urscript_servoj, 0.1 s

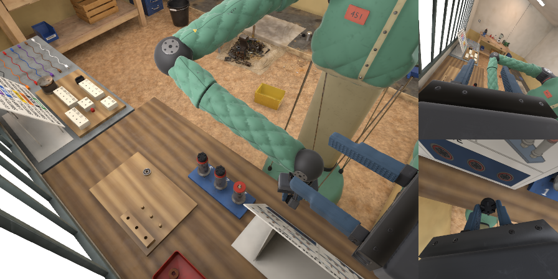R joints 78 23 -107 111 -109 74 -115, 597 57 78, 0 0 -100, 46 -89 0, 33. L joints 57 9 -5 88 -75 97 158, 839 96 637, -18 -98 -10, -95 15 26, 60. Torso joints 822. Base. Camera 1029 101 888, -45 -41 -79, -62 78 -5
servoj([1.3695, 0.4058, -1.8655, 1.9455, -1.9054, 1.2967, -2.0085]) # right
rq_move(179) # right
servoj([0.9863, 0.1644, -0.0803, 1.5345, -1.3152, 1.6858, 2.7566]) # left
rq_move(116) # left
set_torso([0.822])
set_base([0.000, 0.000, 0.0000])

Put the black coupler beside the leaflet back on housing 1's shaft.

servoj([1.4382, 0.4603, -1.8678, 1.9742, -1.8421, 1.2920, -2.1742]) # right
rq_move(254) # right
servoj([0.9886, 0.1643, -0.0805, 1.5335, -1.3150, 1.6857, 2.7582]) # left
set_torso([0.820])
set_base([0.000, 0.000, -0.0001])
